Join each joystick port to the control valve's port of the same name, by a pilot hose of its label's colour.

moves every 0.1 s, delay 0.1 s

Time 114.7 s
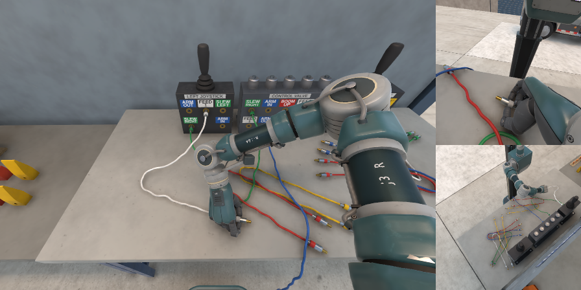C547 R515629295546588494483502402006t517532606i518563608m506543574r490540566l478539560e560544314 E500547

Rt501502500i501495500
Rt501505497i501493496m501500500r500500499
Rt502517490i503484489m500500497r500500497l501501498
Rt504526482i506476480
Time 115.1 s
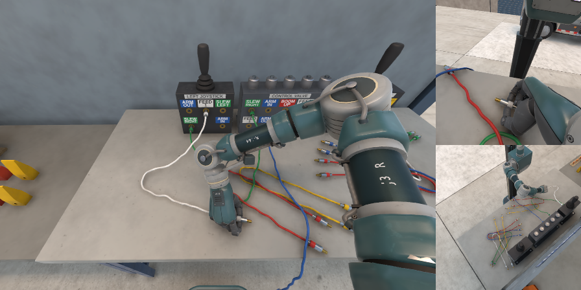C547 R516629295547588494483502402004t518532607i518559609m506543574r490540566l478539560e560544314 E500547

R499498499t504526482m500500497r500500497l501501497
R499495498t504527481i506474480m500500497r500500497
R499490497t503523486i505477484m500500497r500500497l500500498
R500484496500499500500t502519489i504480487m500500497r500500497l500500498
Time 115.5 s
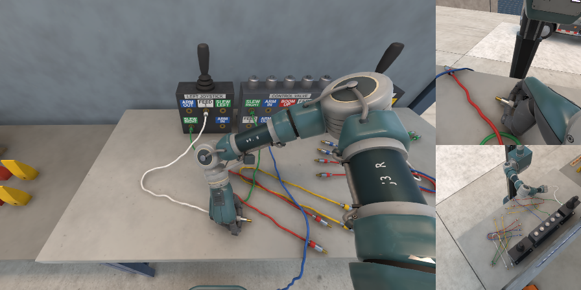C547 R516628295547588494483502402001t518535605i518559607m506544570r490540562l479540557e561543314 E500547

R499477498500497500500t501514492i503483490m500500497r500500497l500500498
R497471504500494500500t501511494i503486492m500500497l500501498
R495468510501490500500t501512494m500500497r500501497l500501498
R493469516504484500500
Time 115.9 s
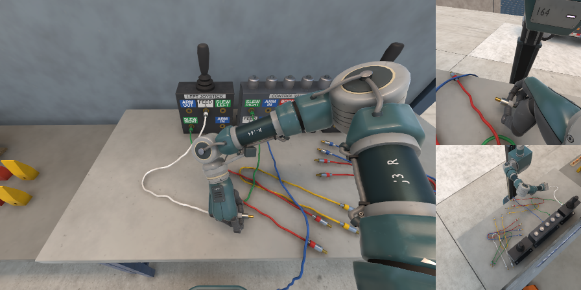C547 R515619295547588496487502401002t517534606i519559608m506544566r490540559l479540554e561538313 E500547

R492472521506478499500t502514493i503485491m500501498l500501498
R492475524506473500500t502514492m500501498r499501499
R493477526506471501500t503516491i504483490r499501499e482480497
R495480528506471501500t503517490i503482488m500501499e487482496
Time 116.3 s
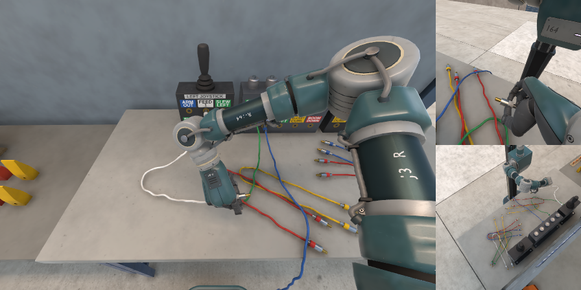C547 R513607304545588515517509402002t517534606i519559608m506544563r490541557l478541552e555529312 E500547

R496484531505471502500t502519489i503481487r500501499l500500499e491486496
R497489535504472502500t503521488i505480486r500502499
R498494539503472501500t502519489i504481487
R501499541501472501500t503521488i505479486
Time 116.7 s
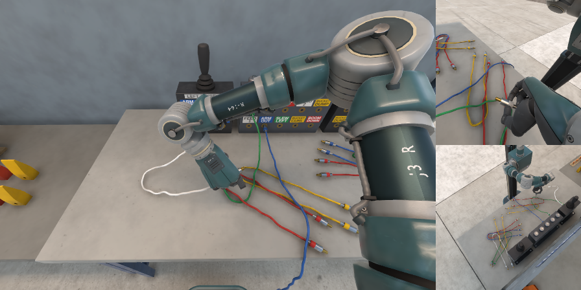C547 R511600319531587538555516418002t518534606i518558608m506545562r490542556l478542551e551523310 E500547

R503503543500473500500t503523485i505477483
R506507543501473500500t504526482i506475480
R509510542501472500500t504527481i506474479
R511513541500472500500e516503498
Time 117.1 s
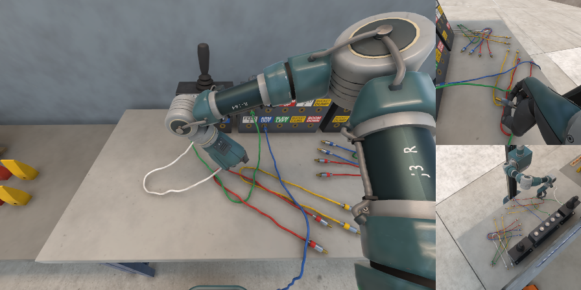C547 R511601337513587547582517446002t518534606i518558608m506545562r490543556l478542551e553524310 E500547

R513516541500473500500e517505498
R516518542501475501500e520508498
R520521542500478501500
R524526539500482500500
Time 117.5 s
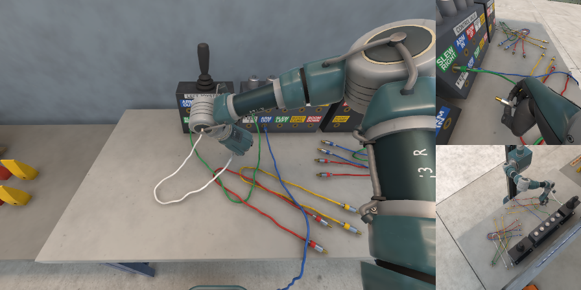C547 R515606353496587549596517477002t518535606i519559608m506545562r490543556l478542551e560526309 E500547

R527528535500487500500
R526523529501493501500e520521499
R523514523501497501500t504528480i506472478e518522499
R517507516e513516499
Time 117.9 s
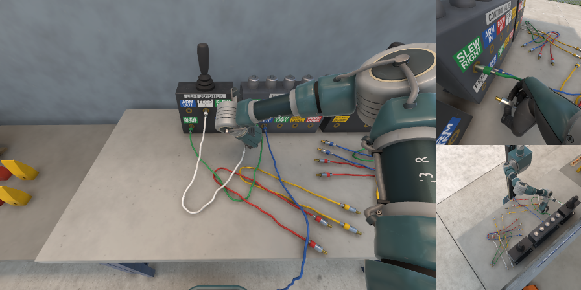C547 R526617370484587547598517500002t518535606i519559608m506545562r490543556l478542551e568533309 E500547

R511503510t504526482i506474480
R505501505t503524484i505475482
Rt503521487i505478485m500500499r500500499
Rt503523485i505476483
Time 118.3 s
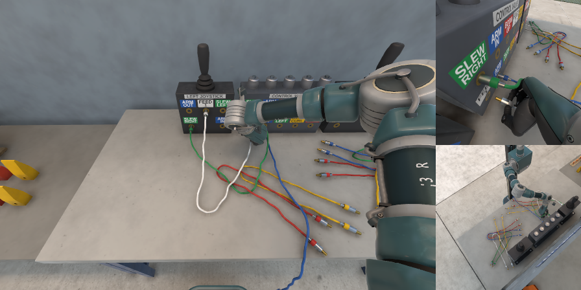C547 R532619376484587547598517501002t517535606i518559608m506545562r490543556l478542551e572537309 E500547

Rt504526482i506474480
R499500500499500500500t505528479i507472477m500500501
R499502504496500500500r500500501
R499503507494500501500
